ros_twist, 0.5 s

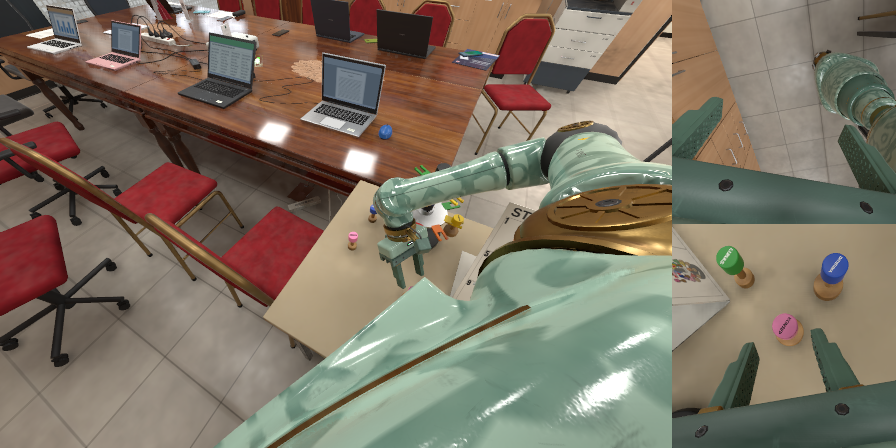R 202 -342 879, -53 3 -85, 6 100 0, 50. L 170 502 1313, 0 0 -100, 0 -100 0, 110. Base. Head -37 53. Camera 108 -44 1423, 49 -36 -79, -60 -80 0

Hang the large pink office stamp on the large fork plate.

right_twist: {linear: {x: -0.048, y: 0.006, z: -0.062}, angular: {x: 0.00, y: 0.00, z: 0.02}}
right_gripper: {position: 0.050}
left_twist: {linear: {x: 0.000, y: 0.000, z: 0.000}, angular: {x: 0.00, y: 0.00, z: 0.00}}
left_gripper: {position: 0.110}
cmd_vel: {linear: {x: 0.000, y: 0.000}, angular: {z: 0.000}}
head: {pan: 0.00, tilt: 0.00}
